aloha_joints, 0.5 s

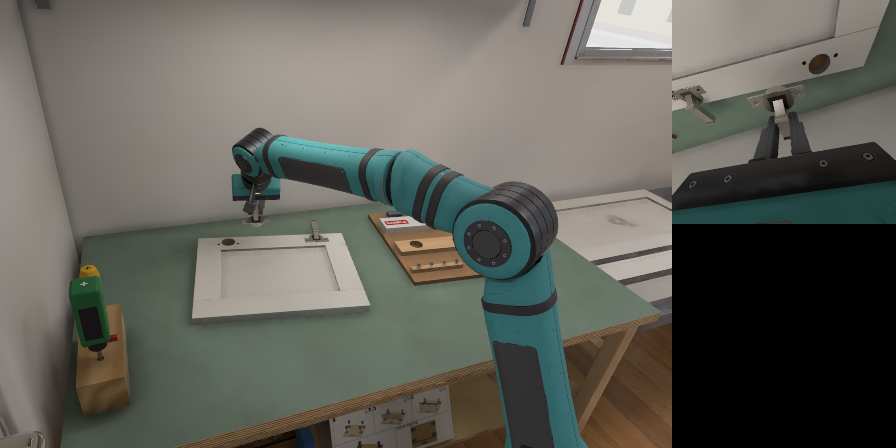R joints -22 19 82 -20 57 44, 896 262 928, 46 -13 -88, 26 96 0, 15. Base. Camera -108 596 1512, 75 -43 -50, -45 -89 8
[-0.377, 0.334, 1.424, -0.348, 1.003, 0.776, 0.14, 0.000, 0.000, 0.000]

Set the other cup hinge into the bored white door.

[-0.374, 0.331, 1.425, -0.344, 1.001, 0.773, 0.00, 0.007, 0.073, -0.001]
